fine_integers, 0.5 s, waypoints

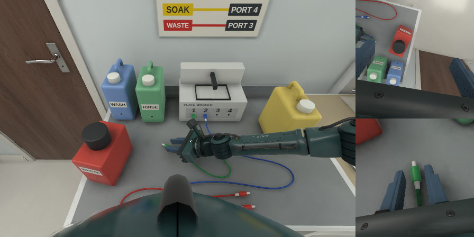R 469 24 29, 38 75 -54, 89 -46 -1, 28. L 206 286 616, 0 0 -100, 0 100 0, 110. Base. Head 0 48. Camera 108 0 579, 67 0 -74, 0 -100 0
46885,2402,2941,-20371,-12373,-11048,2844,20650,28620,61611,19,31415,-46,11000,0,0,0,-9,8377

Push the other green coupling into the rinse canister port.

47353,3187,1650,-20358,-12378,-11081,2844,20638,28612,61609,21,31418,-53,11000,11,46,-1,-4,8376
